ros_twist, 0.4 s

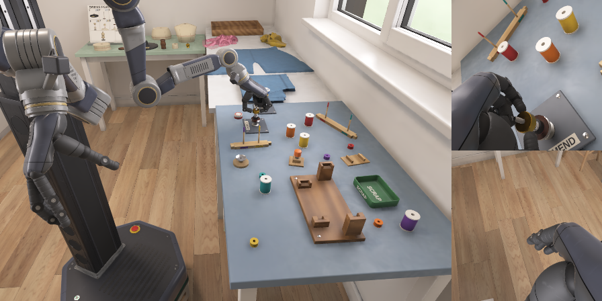R 347 -274 254, 52 20 -83, -15 -94 -32, 96, tips 15 -12 123, 21 106 124, 4 106 125, -13 107 122, -28 104 102. L 413 455 59, -1 0 -100, -93 -38 1, 15, tips 17 -26 107, 17 -68 108, 6 -43 72, -10 -40 63, -22 -39 57. Base. Camera 704 -524 591, -32 76 -57, 92 39 -1

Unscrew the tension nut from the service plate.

right_twist: {linear: {x: 0.001, y: 0.000, z: 0.000}, angular: {x: 0.00, y: 0.00, z: 0.00}}
right_gripper: {position: 0.096}
right_thumb: {thumb_x: 0.000, thumb_y: 0.000, thumb_z: 0.000}
right_index: {index_x: 0.000, index_y: 0.000, index_z: 0.000}
right_middle: {middle_x: 0.000, middle_y: 0.000, middle_z: 0.000}
right_ring: {ring_x: 0.000, ring_y: 0.000, ring_z: 0.000}
right_little: {little_x: 0.000, little_y: 0.000, little_z: 0.000}
left_twist: {linear: {x: 0.004, y: -0.002, z: -0.001}, angular: {x: -0.01, y: -0.01, z: -2.01}}
left_gripper: {position: 0.015}
left_thumb: {thumb_x: 0.000, thumb_y: 0.000, thumb_z: 0.000}
left_index: {index_x: 0.000, index_y: 0.000, index_z: 0.000}
left_middle: {middle_x: 0.000, middle_y: 0.000, middle_z: 0.000}
left_ring: {ring_x: 0.000, ring_y: 0.000, ring_z: 0.000}
left_little: {little_x: 0.000, little_y: 0.000, little_z: 0.000}
cmd_vel: {linear: {x: 0.000, y: 0.000}, angular: {z: 0.000}}
